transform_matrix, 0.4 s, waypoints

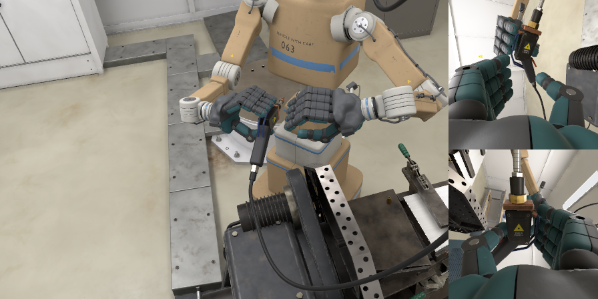R 607 185 1196, -24 96 11, -15 -15 98, 57, tips 0 -44 179, 43 39 183, 14 39 183, -14 39 183, -43 39 183. L 607 307 1228, 37 -85 -36, -25 28 -92, 54, tips 0 42 180, 43 -38 184, 14 -38 184, -14 -38 184, -43 -38 184. Camera 1391 771 2017, -51 -51 -69, -62 78 -11
right matrix: -0.959 -0.152 -0.239 0.607 -0.217 -0.150 0.965 0.185 -0.182 0.977 0.111 1.196; gripper: 0.057; thumb: 0.000 -0.044 0.179; index: 0.043 0.039 0.183; middle: 0.014 0.039 0.183; ring: -0.014 0.039 0.183; little: -0.043 0.039 0.183
left matrix: -0.893 -0.255 0.372 0.607 -0.437 0.284 -0.853 0.307 0.112 -0.924 -0.365 1.228; gripper: 0.054; thumb: 0.000 0.042 0.180; index: 0.043 -0.038 0.184; middle: 0.014 -0.038 0.184; ring: -0.014 -0.038 0.184; little: -0.043 -0.038 0.184

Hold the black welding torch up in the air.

right matrix: -0.982 -0.121 -0.146 0.633 -0.103 -0.307 0.946 0.190 -0.160 0.944 0.288 1.245; gripper: 0.042; thumb: 0.000 -0.014 0.171; index: 0.043 0.027 0.181; middle: 0.014 0.026 0.180; ring: -0.014 0.026 0.180; little: -0.043 0.027 0.181
left matrix: -0.877 -0.105 0.469 0.570 -0.434 0.595 -0.677 0.302 -0.208 -0.797 -0.567 1.290; gripper: 0.048; thumb: 0.000 0.037 0.180; index: 0.043 -0.032 0.184; middle: 0.014 -0.032 0.184; ring: -0.014 -0.032 0.184; little: -0.043 -0.032 0.184
